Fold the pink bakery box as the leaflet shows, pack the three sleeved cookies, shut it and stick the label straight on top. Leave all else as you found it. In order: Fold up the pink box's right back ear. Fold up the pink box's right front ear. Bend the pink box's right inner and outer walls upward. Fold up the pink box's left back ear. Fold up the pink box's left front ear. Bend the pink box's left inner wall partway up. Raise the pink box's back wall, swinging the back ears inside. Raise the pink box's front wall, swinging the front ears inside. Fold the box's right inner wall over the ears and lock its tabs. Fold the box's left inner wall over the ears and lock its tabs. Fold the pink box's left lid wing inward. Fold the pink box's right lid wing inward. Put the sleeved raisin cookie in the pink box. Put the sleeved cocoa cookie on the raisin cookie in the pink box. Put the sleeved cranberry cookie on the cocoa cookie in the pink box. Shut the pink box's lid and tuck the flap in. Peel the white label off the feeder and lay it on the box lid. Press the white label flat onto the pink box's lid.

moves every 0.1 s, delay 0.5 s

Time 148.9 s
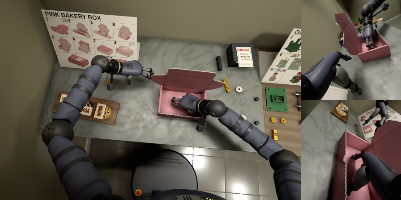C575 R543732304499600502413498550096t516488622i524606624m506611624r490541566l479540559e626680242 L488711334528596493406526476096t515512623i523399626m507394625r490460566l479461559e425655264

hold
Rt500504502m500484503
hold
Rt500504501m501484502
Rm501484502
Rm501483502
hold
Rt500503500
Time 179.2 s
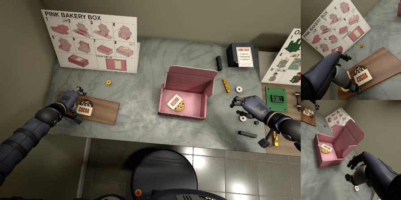C575 R594694295484597520441474576022t515528625i524565625m506565625r490540566l479540559e667646207 L418710303500600500481500402096t515510623i523398625m506396625r490460566l479461560e394616216

hold
L500500499
hold
hold
L500520500500499500500
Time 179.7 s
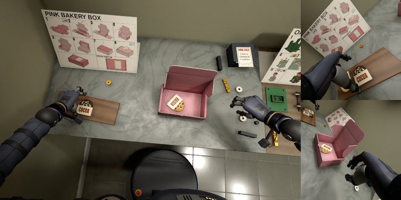C575 R594694295484597520441474576022t515528625i524565625m506565625r490540566l479540559e667646207 L419709303500600500481500402096t515510623i523398625m506396625r490460566l479461560e394616216

L499538500
L500540500
L499531500
L500525500
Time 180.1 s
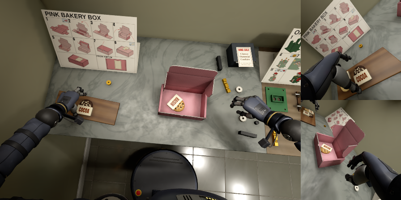C575 R594694295484597520441474576022t515528625i524565625m506565625r490540566l479540559e667646207 L419709302500600500481500402096t515510623i523398625m506396625r490460566l479461560e394615216

L500520500
L500511500
hold
hold
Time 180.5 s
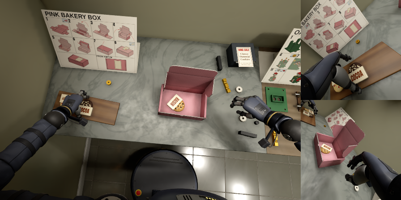C575 R594694296484597520441474576022t515528625i524565625m506565625r490540566l479540559e667646207 L419723302500600500482500402096t515510623i523398625m506396625r490460566l479461560e395622220

Lt500493501i500502500m500505500
Lt500492501i500503500m500506500
Li500501499
Lt500495500i500499499m500506501
